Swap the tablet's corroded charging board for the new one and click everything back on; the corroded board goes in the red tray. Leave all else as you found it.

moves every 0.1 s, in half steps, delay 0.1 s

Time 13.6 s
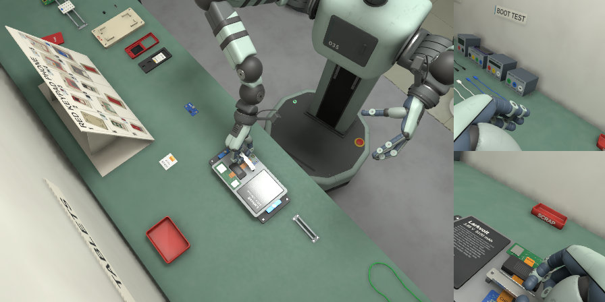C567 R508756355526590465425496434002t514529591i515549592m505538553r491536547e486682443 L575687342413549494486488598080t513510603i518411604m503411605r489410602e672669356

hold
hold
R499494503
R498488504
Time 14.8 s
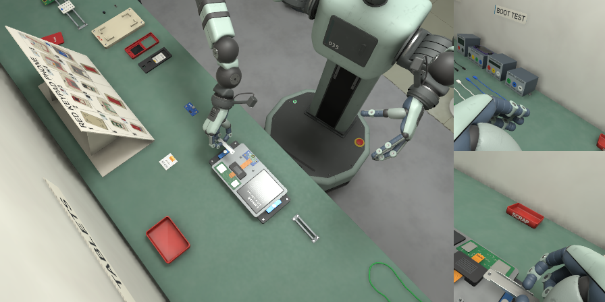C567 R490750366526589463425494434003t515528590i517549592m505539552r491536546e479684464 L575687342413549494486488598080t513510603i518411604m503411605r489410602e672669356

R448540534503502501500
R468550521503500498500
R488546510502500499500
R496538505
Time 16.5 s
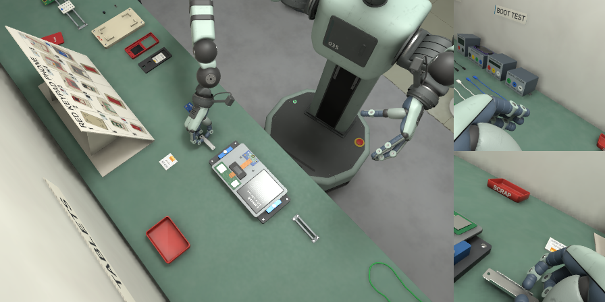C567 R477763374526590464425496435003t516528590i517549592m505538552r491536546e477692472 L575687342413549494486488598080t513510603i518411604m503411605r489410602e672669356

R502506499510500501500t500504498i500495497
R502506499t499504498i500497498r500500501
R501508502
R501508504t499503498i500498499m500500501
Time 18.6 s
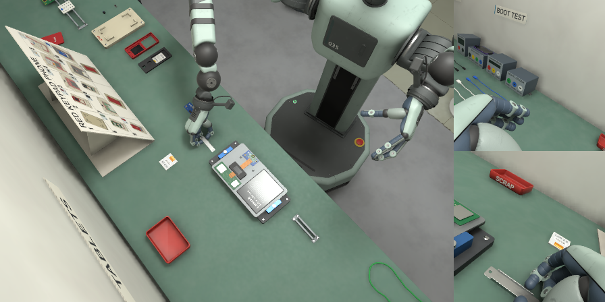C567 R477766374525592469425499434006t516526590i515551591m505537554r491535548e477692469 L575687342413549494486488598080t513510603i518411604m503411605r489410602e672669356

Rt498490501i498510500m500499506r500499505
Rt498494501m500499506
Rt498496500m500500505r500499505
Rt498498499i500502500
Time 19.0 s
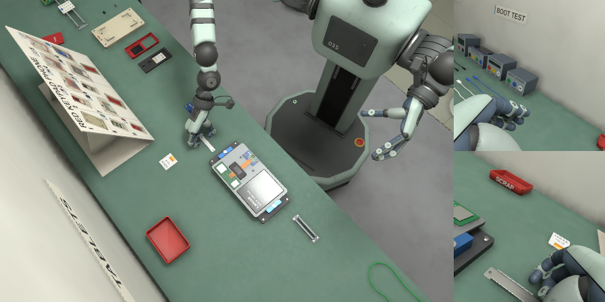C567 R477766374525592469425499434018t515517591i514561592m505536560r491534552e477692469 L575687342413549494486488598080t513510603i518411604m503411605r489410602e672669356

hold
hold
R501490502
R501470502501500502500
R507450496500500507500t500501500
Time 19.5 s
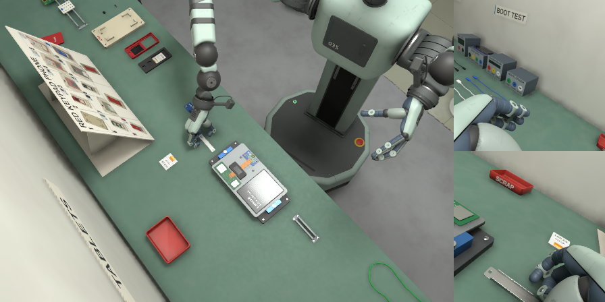C567 R477765374525592469425499434021t513516590i514562591m505536562r491533555e477691469 L575687342413549494486488598080t513510603i518411604m503411605r489410602e672669356

R522434483498500518500
R539434465498500525500
R557452444505502526500
R569474431512502518500
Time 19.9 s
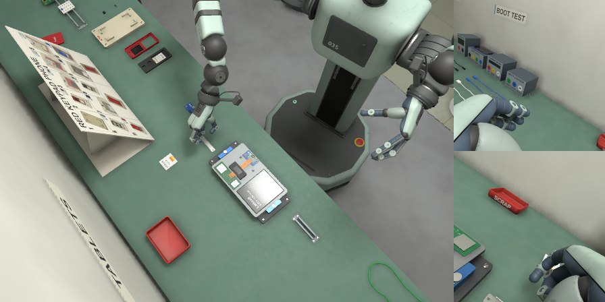C567 R481753370515594468425490434020t513517590i514562592m505536562r491533555e479683465 L575687342413549494486488598080t513510603i518411604m503411605r489410602e672669356

R569490426521502510500e557466372
R563500432527502504500
R554512443530500502500
R540518459524500501500
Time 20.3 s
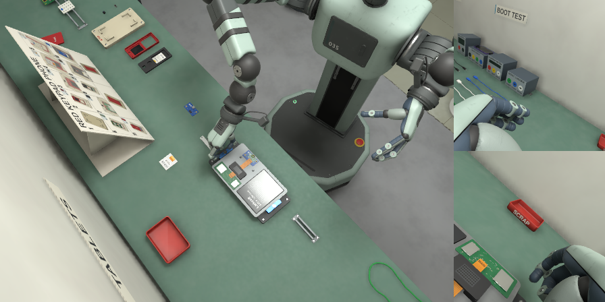C567 R495751355506598482425492434019t513517590i514562592m505536562r491533555e491675439 L575687341413549494486488598080t513510603i518411604m503411605r489410602e672669356

R522526479516500502500
R508526495
R501514502
hold
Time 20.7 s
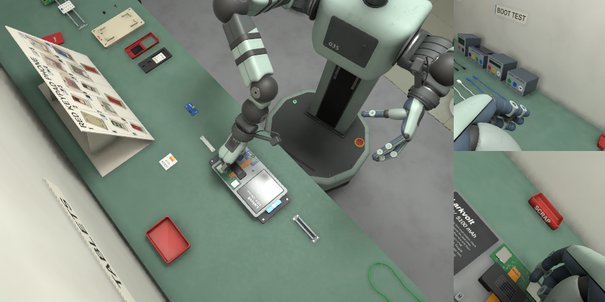C567 R501756350505600494425500434019t513517590i514562592m505536562r491533555e499676427 L575687341413549494486488598080t513510603i518411604m503411605r489410602e672669356

hold
hold
hold
hold
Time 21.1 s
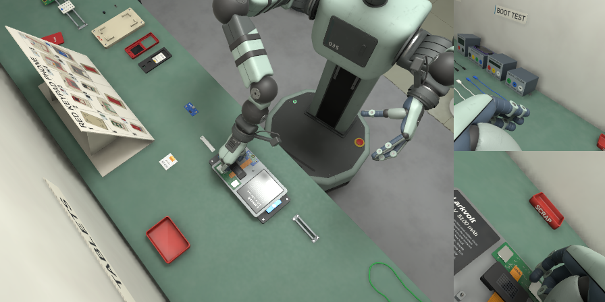C567 R501757350505600494425500434019t513517590i514562592m505536562r491533555e499677427 L575687342413549494486488598080t513510603i518411604m503411605r489410602e672669356

R498500504
hold
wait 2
R499500503
R499504503
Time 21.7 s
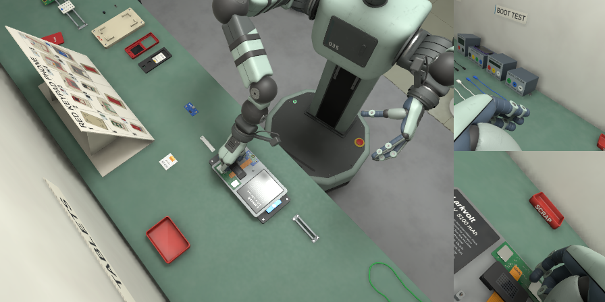C567 R501757350505600494425500434019t513517590i514562592m505536562r491533555e499677427 L575687342413549494486488598080t513510603i518411604m503411605r489410602e672669356

R502506503
R502508503
R501508502
R499508503
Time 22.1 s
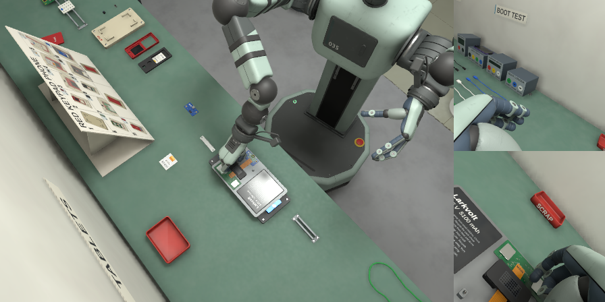C567 R501758350505600494425500434019t513517590i514562592m505536562r491533555e499677426 L575687341413549494486488598080t513510603i518411604m503411605r489410602e672669356

R499506503
R499506503
R499506503
hold
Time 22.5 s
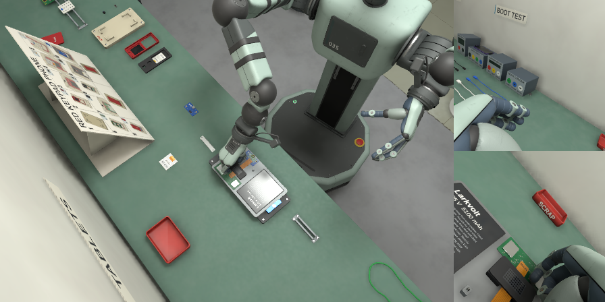C567 R501760350505600494425500434019t513517590i514562592m505536562r491533555e499678426 L575687342413549494486488598080t513510603i518411604m503411605r489410602e672669356

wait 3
Rt501502500i500497500
Rt501504500i500495500
hold
Rt501504500i501495500
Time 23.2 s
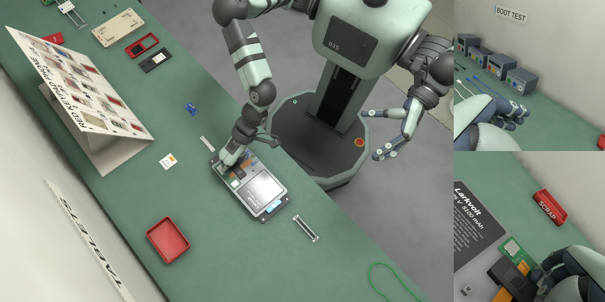C567 R501760350505600494425500434017t514518590i514560591m505536562r491533555e499679426 L575687342413549494486488598080t513510603i518411604m503411605r489410602e672669356

Ri500495500
R501500502i500501500
Rt500502499i501495498
Rt500510496i502489494m500500498r500501498
Rt501516493i503482491m500500497r500500497
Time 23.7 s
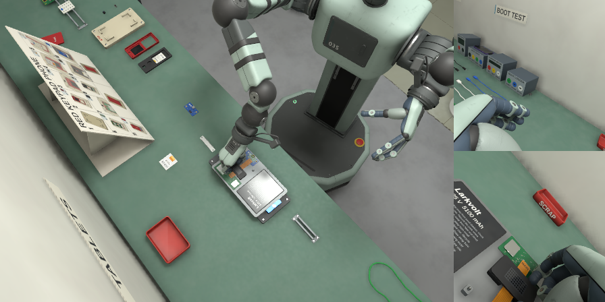C567 R501760350505600494425500434012t514522590i514557591m505536562r491533555e499679426 L575687342413549494486488598080t513510603i518411604m503411605r489410602e672669356

Rt501516493
Rt501518492i502481490m500500497r500500498
Rm500500497r500500498
Rt500519492r500500498
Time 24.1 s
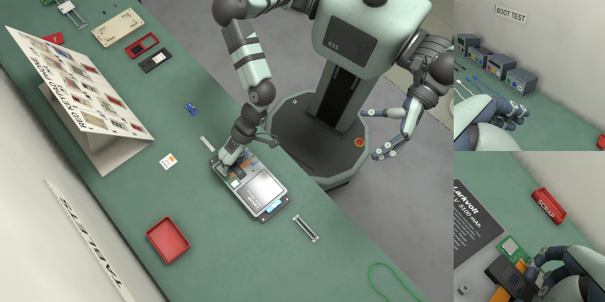C567 R501760350505600494425500434012t516522590i520556592m505537558r491534552e499679426 L575687342413549494486488598080t513510603i518411604m503411605r489410602e672669356

Rm500500497r500500498
hold
Rm500500498r500501498
R499500503
R499498503m500501498r500501498
R499496503
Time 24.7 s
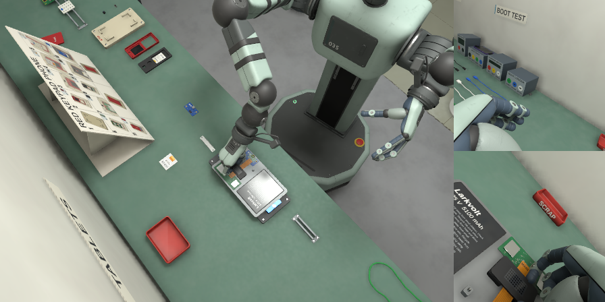C567 R501760350505600494425500434011t514522591i518556592m505537554r491535549e499679426 L575687342413549494486488598080t513510603i518411604m503411605r489410602e672669356

R499494503
hold
R499492503t504519491r500501499
hold
R502490503
R502488503
R501488502
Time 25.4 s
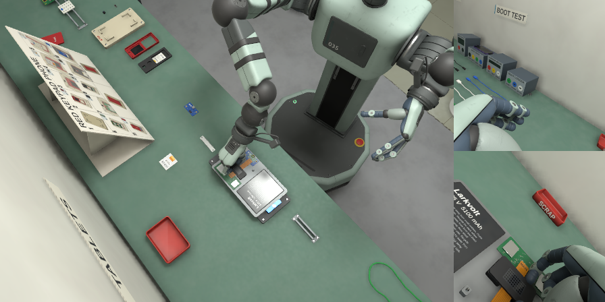C567 R501760350505600494425500434012t515522591i518556592m505538553r491536547e499678426 L575687341413549494486488598080t513510603i518411604m503411605r489410602e672669356

R501486502
R502486503
hold
R499498503
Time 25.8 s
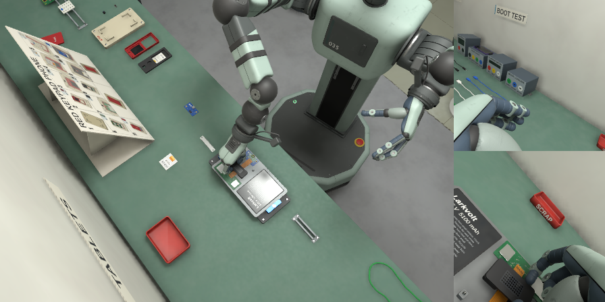C567 R501758350505600494425500434012t516522592i518555592m505538553r491536547e499677426 L575687342413549494486488598080t513510603i518411604m503411605r489410602e672669356

R498496504
hold
hold
R501498502
Rt503519489
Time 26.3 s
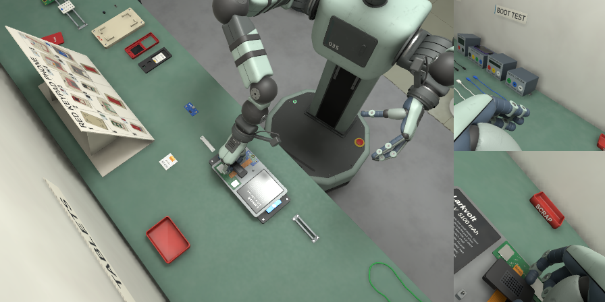C567 R501757350505600494425500434012t516522592i518555592m505538553r491536547e499677427 L575687342413549494486488598080t513510603i518411604m503411605r489410602e672669356

hold
R499496503t502517491i500484491
R499492503t502515492i500485492
R496482505498500501500t502514493i500486493
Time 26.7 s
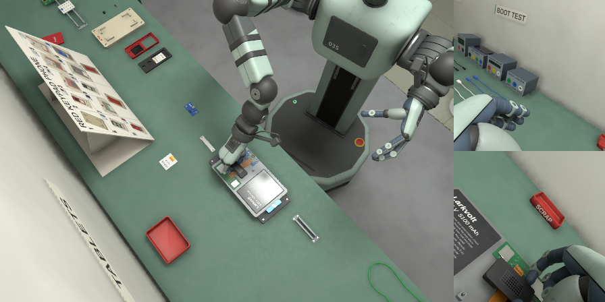C567 R501757350505600494425500434012t517522592i518555592m505538553r491536547e499677426 L575687341413549494486488598080t513510603i518411604m503411605r489410602e672669356

R489472512492500503500t502513493i500487493
R471468521481500508500i499488494
R447478537469500515500e450502566
R425488549465500520500t501512494i500489495
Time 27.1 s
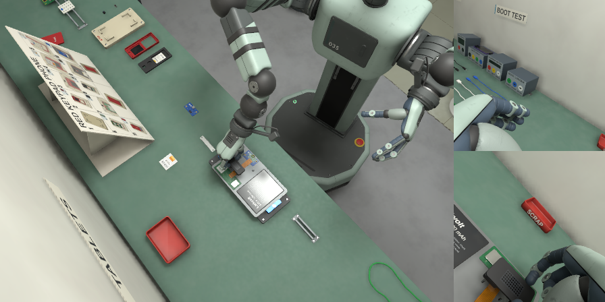C567 R498752351502599488425493434012t517522592i516555592m505538553r491536547e497674431 L575687341413549494486488598080t513510603i518411604m503411605r489410602e672669356

R408498557472500519500i502490495
R405504555488500510500
R409514547514502496500t500512494
R423526536534502483500
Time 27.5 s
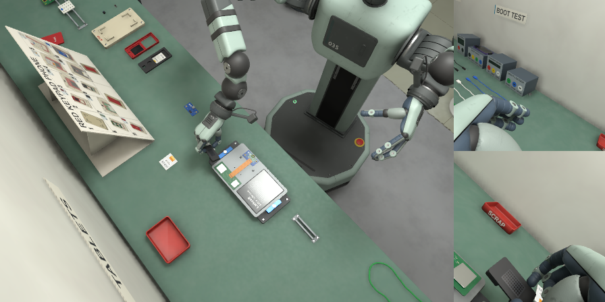C567 R482751360491595470427473437012t518521591i514555592m505538553r491536547e485677450 L575687342413549494486488598080t513510603i518411604m503411605r489410602e672669356

R449536521537500476500
R472542511529500479500
R487544506
R498534504503500498500
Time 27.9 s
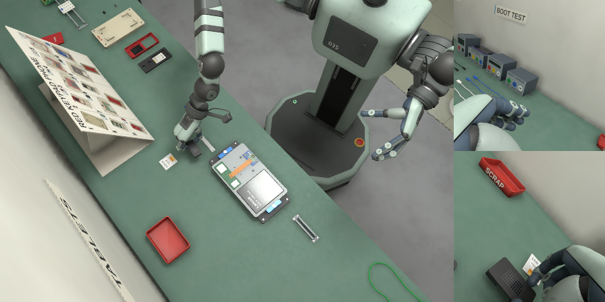C567 R467758367504600492425498434012t518522591i514555592m505538553r491536547e484679450 L575687342413549494486488598080t513510603i518411604m503411605r489410602e672669356

R502518503
Re498510497
Rt499512494
hold
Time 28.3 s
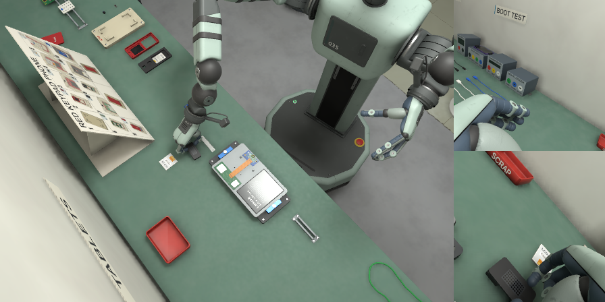C567 R467763367505600494425500434012t518522591i514555592m505538553r491536547e484682449 L575687342413549494486488598080t513510603i518411604m503411605r489410602e672669356

R501498502499500496500t498510495i501491496
R499500503498500487500t499509496i501492497
R498504504497500485500t499508496i501493497
R499506503t499507496
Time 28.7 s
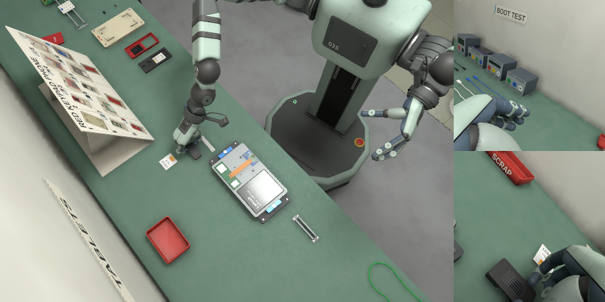C567 R467763367510599494425503434012t516522591i514555592m505538553r491536547e483683450 L575687342413549494486488598080t513510603i518411604m503411605r489410602e672669356

R500506500498500497500i501494497
R500506500t500506497
R501506502500500500500i501494498
R502510503
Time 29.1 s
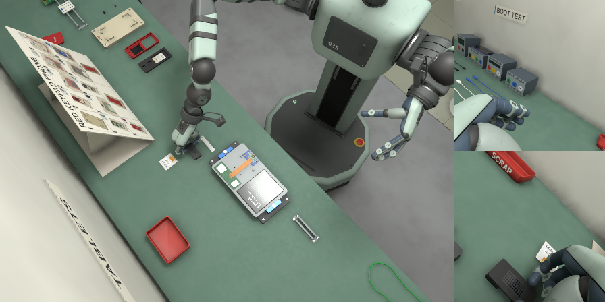C567 R467765367514599492425505434012t515522591i514556592m505538553r491536547e482684450 L575687342413549494486488598080t513510603i518411604m503411605r489410602e672669356

R502512503t500505497
R501498502
hold
hold
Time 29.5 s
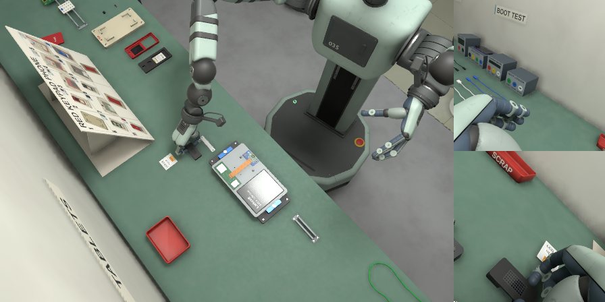C567 R467765367514599492425505434012t516522590i514556592m505538553r491536547e482684450 L575687342413549494486488598080t513510603i518411604m503411605r489410602e672669356

hold
hold
hold
Rt499502499i500496499
Rt500499500i500499500
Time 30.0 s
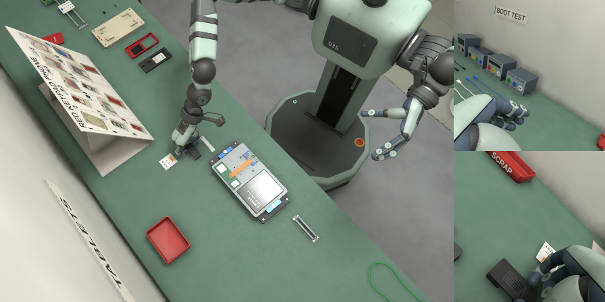C567 R467765367514599493425505434012t516522590i514556592m505538553r491536547e482684450 L575687342413549494486488598080t513510603i518411604m503411605r489410602e672669356

Ri500501500
Rt500499500
Rt500499500i500502500
Rt500498500i500502500
